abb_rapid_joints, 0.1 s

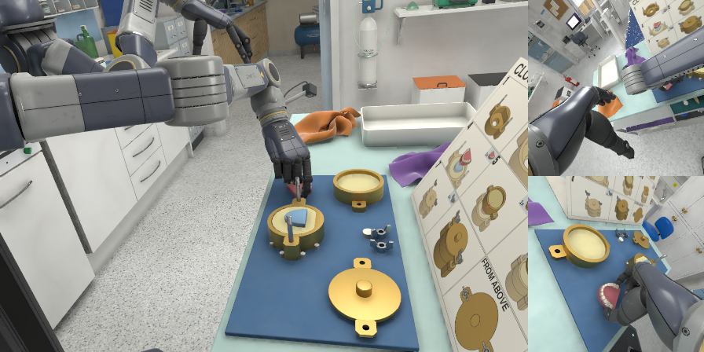R joints -14 83 -101 42 68 -105 137, 557 -15 26, 0 0 -100, 14 -99 0, 31, tips 15 14 124, 15 78 125, 6 44 66, -10 40 58, -21 40 53. L joints -44 82 49 112 -58 -116 -56, 460 182 262, 0 0 -100, -98 17 0, 96, tips 15 12 123, 21 -106 124, 4 -106 125, -13 -107 122, -28 -104 102. Torso joints 580. Base. Camera 365 -688 433, 16 87 -47, 97 -24 -11
T_ROB_R: MoveAbsJ [-13.8,83.3,-100.8,41.7,68.5,-105.4,137.0], vmax, fine, tool0;
T_ROB_R: g_MoveTo 31.5;
T_ROB_R: Set_thumb [15.1,14.2,124.0];
T_ROB_R: Set_index [15.5,77.9,125.3];
T_ROB_R: Set_middle [6.5,43.5,65.9];
T_ROB_R: Set_ring [-9.6,40.4,58.2];
T_ROB_R: Set_little [-21.3,40.1,53.0];
T_ROB_L: MoveAbsJ [-43.5,82.2,49.1,112.4,-57.9,-115.8,-55.7], vmax, fine, tool0;
T_ROB_L: g_MoveTo 96.0;
T_ROB_L: Set_thumb [15.1,12.0,123.1];
T_ROB_L: Set_index [21.1,-105.7,124.2];
T_ROB_L: Set_middle [4.0,-106.2,125.3];
T_ROB_L: Set_ring [-12.6,-106.9,121.5];
T_ROB_L: Set_little [-28.1,-104.4,102.2];
Set_torso [580.0];
Set_base [0.0,0.0,0.0];

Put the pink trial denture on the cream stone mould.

T_ROB_R: MoveAbsJ [-13.7,83.3,-100.8,41.8,68.5,-105.5,137.0], vmax, fine, tool0;
T_ROB_R: g_MoveTo 17.0;
T_ROB_R: Set_thumb [16.0,26.4,122.4];
T_ROB_R: Set_index [16.3,67.0,124.0];
T_ROB_R: Set_middle [6.5,43.5,63.5];
T_ROB_R: Set_ring [-9.7,40.9,57.2];
T_ROB_R: Set_little [-21.1,40.7,51.5];
Set_base [0.1,0.0,0.0];
